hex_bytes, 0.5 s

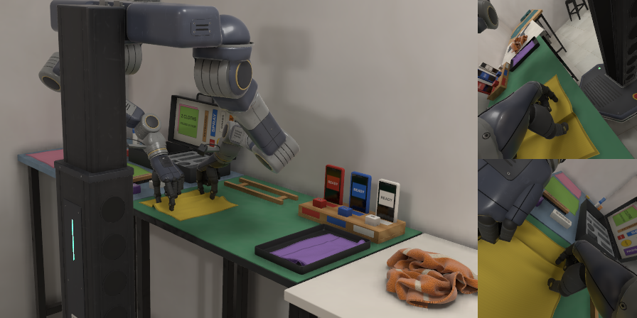R -83 612 1934, 0 100 0, -64 0 77, 20, tips 15 24 124, 14 74 126, 6 43 74, -10 40 66, -21 39 60. L -204 613 1832, -1 100 1, -64 -1 77, 31, tips 15 -17 125, 15 -83 125, 6 -43 74, -10 -40 66, -21 -39 59. Base. Camera 628, 1 25 97, 100 -2 0

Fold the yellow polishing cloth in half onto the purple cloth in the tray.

7FE801801800800800FFF8369C474A85666073C8018007C68017FE7C58068027C78027FF80B800800800FFF82D635747846A6274C8018017B88017FF7C88087EC7D3800800800
